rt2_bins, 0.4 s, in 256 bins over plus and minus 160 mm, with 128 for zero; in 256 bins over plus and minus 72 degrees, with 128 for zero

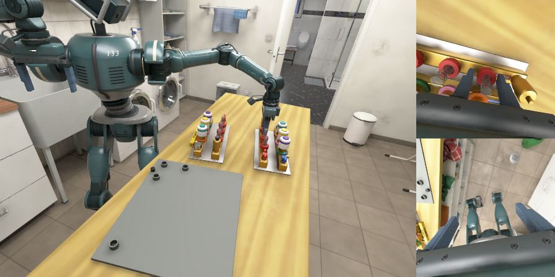R 347 -63 1152, 0 0 -100, 0 -100 0, 110. L 185 692 924, 0 0 -100, -97 26 0, 43. Base. Camera 1007 332 1383, -84 11 -52, 9 99 6

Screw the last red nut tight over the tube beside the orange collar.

0 128 128 128 128 128 128 0 128 128 128 128 128 209 156 128 128 128
